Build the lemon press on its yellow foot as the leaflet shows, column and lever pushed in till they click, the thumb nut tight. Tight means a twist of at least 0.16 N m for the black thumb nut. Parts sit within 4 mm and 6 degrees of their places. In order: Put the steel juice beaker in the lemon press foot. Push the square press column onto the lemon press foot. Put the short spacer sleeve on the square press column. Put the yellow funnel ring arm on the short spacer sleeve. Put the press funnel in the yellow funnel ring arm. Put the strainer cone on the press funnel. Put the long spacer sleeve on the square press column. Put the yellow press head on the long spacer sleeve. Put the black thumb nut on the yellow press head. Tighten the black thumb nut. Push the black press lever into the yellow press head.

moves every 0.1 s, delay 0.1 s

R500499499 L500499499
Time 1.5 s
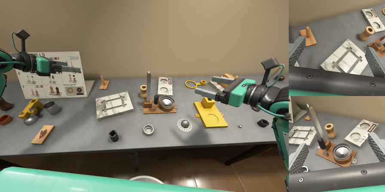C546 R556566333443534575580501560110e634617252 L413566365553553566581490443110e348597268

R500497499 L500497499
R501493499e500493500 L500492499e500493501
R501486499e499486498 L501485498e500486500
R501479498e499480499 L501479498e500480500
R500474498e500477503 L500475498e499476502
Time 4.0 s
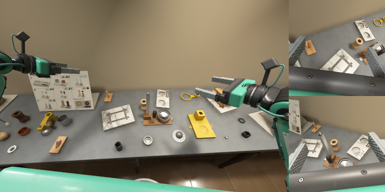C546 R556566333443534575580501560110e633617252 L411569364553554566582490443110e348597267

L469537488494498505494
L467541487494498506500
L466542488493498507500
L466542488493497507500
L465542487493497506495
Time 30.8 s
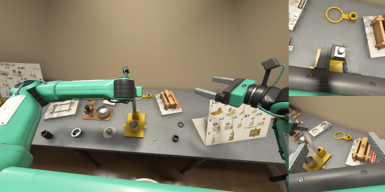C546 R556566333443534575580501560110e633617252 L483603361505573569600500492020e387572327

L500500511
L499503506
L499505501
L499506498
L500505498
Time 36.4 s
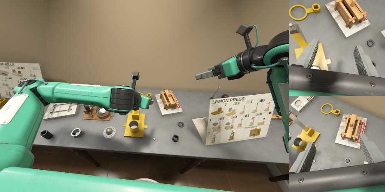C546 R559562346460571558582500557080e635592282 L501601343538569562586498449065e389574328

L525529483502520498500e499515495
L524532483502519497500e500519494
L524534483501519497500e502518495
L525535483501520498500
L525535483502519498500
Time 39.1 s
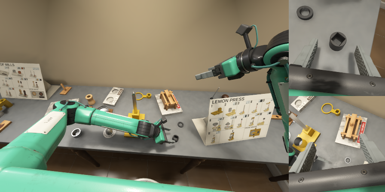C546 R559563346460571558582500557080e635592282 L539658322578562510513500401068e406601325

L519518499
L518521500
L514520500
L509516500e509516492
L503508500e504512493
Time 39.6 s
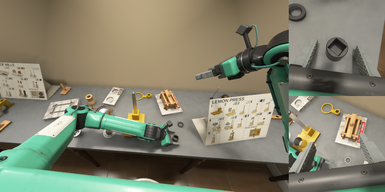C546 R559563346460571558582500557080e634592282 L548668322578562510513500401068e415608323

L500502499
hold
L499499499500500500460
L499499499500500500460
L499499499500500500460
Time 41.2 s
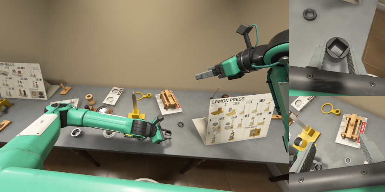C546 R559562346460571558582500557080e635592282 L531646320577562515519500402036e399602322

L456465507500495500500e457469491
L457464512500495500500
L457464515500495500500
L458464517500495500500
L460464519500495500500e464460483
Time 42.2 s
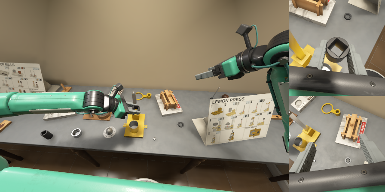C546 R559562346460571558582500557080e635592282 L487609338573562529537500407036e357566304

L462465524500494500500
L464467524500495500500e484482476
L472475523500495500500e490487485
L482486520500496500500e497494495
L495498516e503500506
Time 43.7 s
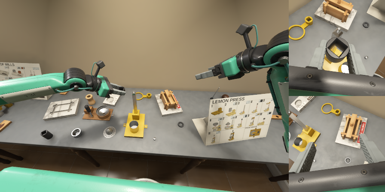C546 R559562346460571558582500557080e635592282 L470595356569562537547500412036e349555292

hold
hold
L511501504
L521502510
L528503513
L529503513
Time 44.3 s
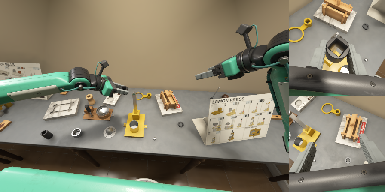C546 R559562346460571558582500557080e635592282 L475596358569562537547500412036e352555298

L523503510501500501500
L514503505
L506506501
R499499498 L502509500e503501504
L500512500
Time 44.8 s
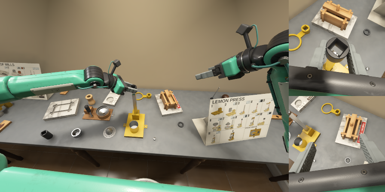C546 R559562346460571558582500557080e635592282 L485598363569562537547501412036e360557307

L500513499
L500515499
L500513499
L500508498
hold
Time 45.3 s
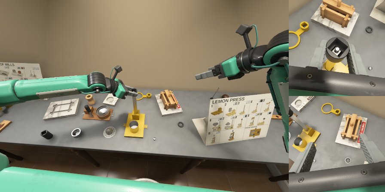C546 R559562346460571558582500557080e635592282 L485606363569562537547500412036e360560308

hold
hold
hold
L500510499
L499523499
L499533499
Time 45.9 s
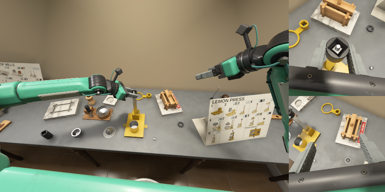C546 R559562346460571558582500557080e635592282 L485610363569562537547501412036e361561308

L500538499e505516503
L499540499e506517503
L499540499
L499541499
L499540499
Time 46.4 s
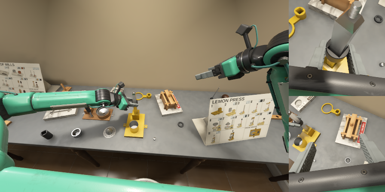C546 R559563346460571558582500557080e635592282 L485631363569562537546500411036e362571308

L499537499
L499532499
L499523499
L499515499e504505502
L499509500e504502503
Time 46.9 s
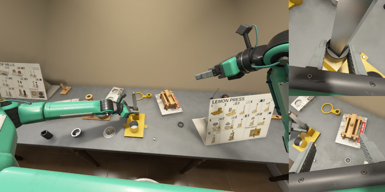C546 R559563346460571558582500557080e635592282 L485648363569562537546500411036e365582307

L499507500
L499504499
hold
hold
L500500500500500500500
hold
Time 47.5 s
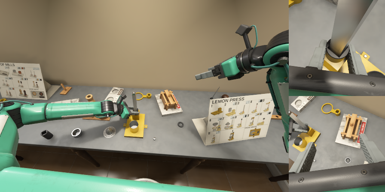C546 R559563346460571558582500557080e635592282 L485650363570562537546500411036e366583308

hold
hold
L500499499
hold
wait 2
L500499499500500500524
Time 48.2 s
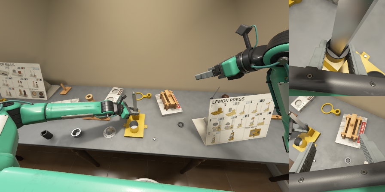C546 R559563346460571558582500557080e635592282 L485650363570562537546500411036e366583308

hold
hold
hold
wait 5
L499499498
hold
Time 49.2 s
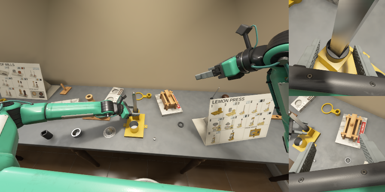C546 R559563346460571558582500557080e635592282 L485650363570562536546500411060e366583308

hold
L498499498
L490495494
L480488489
L473478485
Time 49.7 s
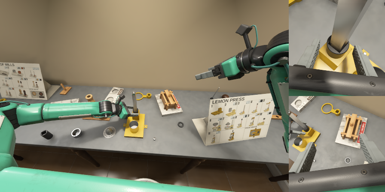C546 R559563346460571558582500557080e635592281 L482648361569562536546500411060e364582306

L472469483500500500503
L480458487e480466485
L490450493500501500505e487465492
L498444498e492467496
L501443499500501500503e495471497
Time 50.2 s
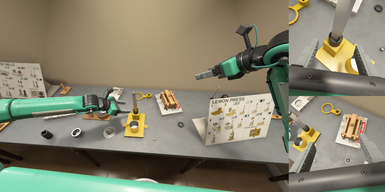C546 R559562346460571558582500557080e635592282 L471628356569562536546500411065e353568297

L502442500500501500500
L502444502500501500500
L505444509500502500500
L508449518500503500504
L513459530500504499500e516485522
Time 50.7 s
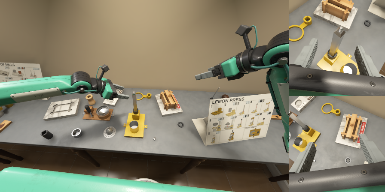C546 R559563346460571558582500557080e635592282 L473598359570562535544501410072e351555296

L517472540500505499500e523490530
L519487546500505500500e529497535
L519502548500505500500
L518517546501504499500
L517528542501503499500
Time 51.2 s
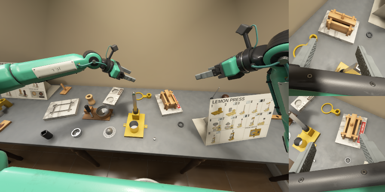C546 R559562346460571558582500557080e635592282 L482590382573562528536500407072e363551311

L514538537501503500500
L511543532501502500500
L509548527501501500500
L509550523501501500500e526530514
L508553521500501500500
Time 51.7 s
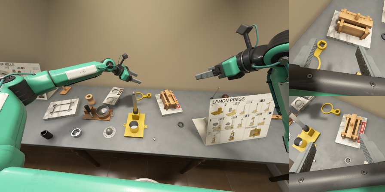C546 R559562346460571558582500557080e635592282 L489612400575562524530500405072e378565322

L507553521500501500500
L508553520
L509553518501501500500
L511552515
L512550512
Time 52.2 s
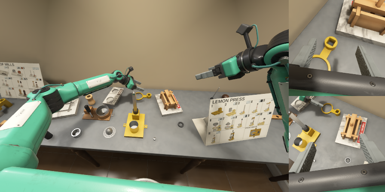C546 R559562346460571558582500557080e635592282 L495640411576561521527500404072e393583327

L511539508
L508527504
L504513501
hold
L498499499
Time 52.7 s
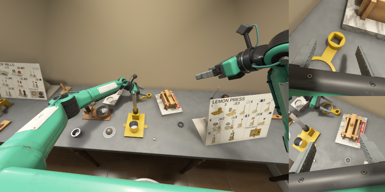C546 R559562346460571558582500557080e635592282 L500655414576561522527500404072e406594328

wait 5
L499498499
hold
hold
hold
L508506501500501500500
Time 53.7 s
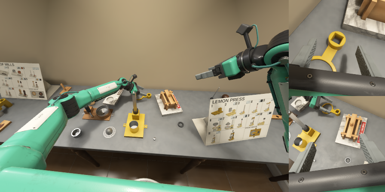C546 R559562346460571558582500557080e635592282 L499655414576561522528500404072e406594328

L517514503
L522520503500501500500
L521523503
L516522502
L510516502
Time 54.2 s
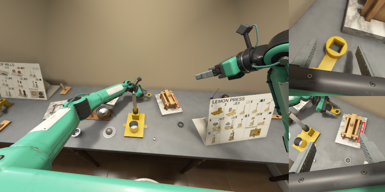C546 R559562346460571558582500557080e634592282 L508664416576561520526500403072e418599329

L504509500
hold
hold
L499498499500501500460
L499498499500501500460
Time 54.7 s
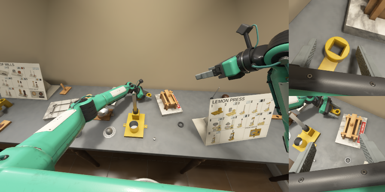C546 R559562346460571558582500557080e635592282 L510668417576561521526500404072e425602328

L499498498500500500460
L499499498500499500460
L499498499500500500490
L499499498500500500490
L499499499500500500490
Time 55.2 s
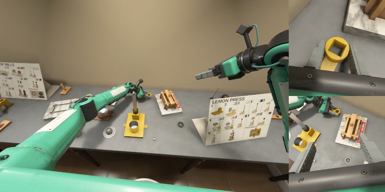C546 R559562346460571558582500557080e635592282 L510668417576561520526500403041e425602328

hold
hold
hold
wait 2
L499485498
L499470498500498501500
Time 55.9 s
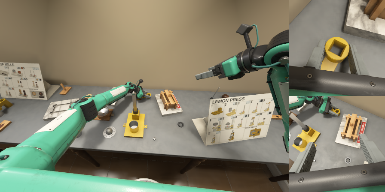C546 R559562346460571558582500557080e635592282 L510668417576561520526500403041e425602328

L499455496500494501500e470470509
L498448492499490502500e465459510
L497444490498486502500e466447511
L498445488497484502500e476434513
L498450488497484502500e488426512
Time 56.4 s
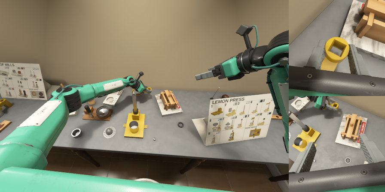C546 R559563346460570558582500557080e635592281 L510646415571564531540500408041e409584333

Re499501501 L498453489497484502500e499424509
L497456488497485502500e503437504
L497455488497485503500e500454499
L496455487497484503500e495470496
L495453485497482502500e493476495
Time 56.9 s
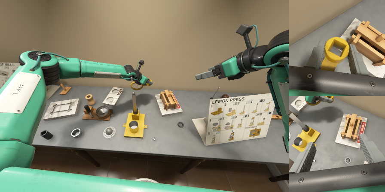C546 R559563346460571558582500557080e634592281 L508622409557568546564498423041e404547336

L494453481498481502500e496474495
L494456478498481502500e499473495
L494459474499481502500
L492465470499480502500
L491469466500480502500
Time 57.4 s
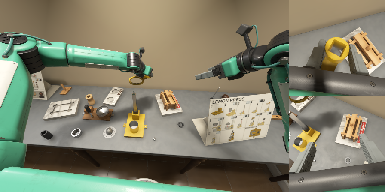C546 R559563346460571558582500557080e635592281 L505598399536571561586499449041e401533332

L490475462500481501500e506480496
L489481458501481501500e507482497
L487488453502480501500e510485499
L486493449503480501500e513487500
L485498446503481501500e516491502
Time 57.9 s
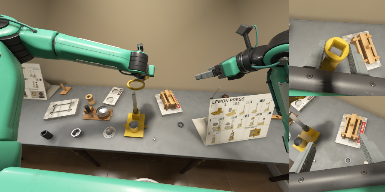C546 R559563346460571558582500557080e635592281 L499587379512569572598501482041e403523330

L485502445503482501500e520494504
L485504445503482500500e528488503
L485506448503482501500e532490504
L485509459503484501500e528499506
L487512473502488501500
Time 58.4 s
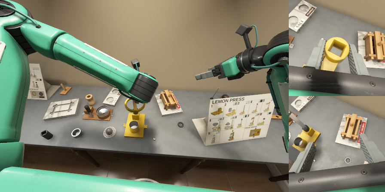C546 R559563346460571558582500557080e635592282 L491588352489563577599500514041e414516331

L490515490501492501500
L492514502
L495508503499498500500
L498502500
hold
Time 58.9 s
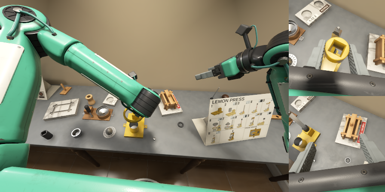C546 R559563346460571558582500557080e634592281 L486594347479561576596500527041e419520333

hold
hold
hold
hold
hold
L495500510501501500500
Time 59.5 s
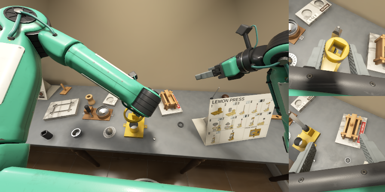C546 R559563346460571558582500557080e635592282 L487594347479562576596500527041e419520333

L492500523
L489500531501501499500e480501496
L489500532502502499500e481499495
L492500525
L495501516501501499500
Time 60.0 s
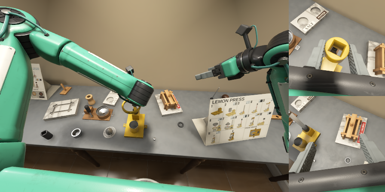C546 R559563346460571558582500557080e635592281 L483595360481560578597499525041e412520332

L497504508
L498509502
L499512499
L499514499
L499514499
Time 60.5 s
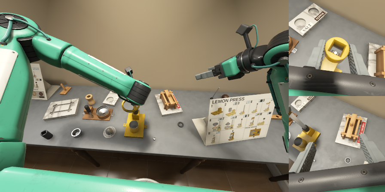C546 R559563346460571558582500557080e635592282 L482599364482560578597498524041e410523332

L499513498
L499507498
hold
hold
L499511499e504507503
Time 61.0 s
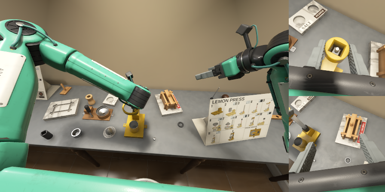C546 R559563346460571558582500557080e635592282 L482604364482559578597498524041e411527334

L499524499e508515506
L499534499e510522508
L499539499500500501500e512526508
L498541499e512528507
L498540499e511530506
